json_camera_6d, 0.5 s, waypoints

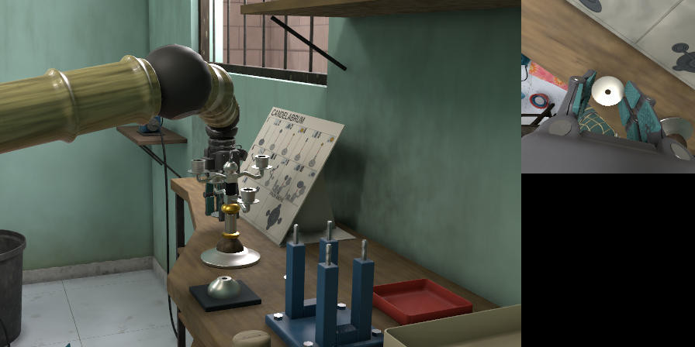R -92 87 1528, -1 98 19, 57 16 -81, 50. Camera 1259, 1 -98 -20
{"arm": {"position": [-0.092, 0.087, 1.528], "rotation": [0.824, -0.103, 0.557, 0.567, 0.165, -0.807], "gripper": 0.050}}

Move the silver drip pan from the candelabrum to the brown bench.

{"arm": {"position": [-0.092, 0.116, 1.534], "rotation": [0.824, -0.108, 0.556, 0.566, 0.166, -0.807], "gripper": 0.045}}
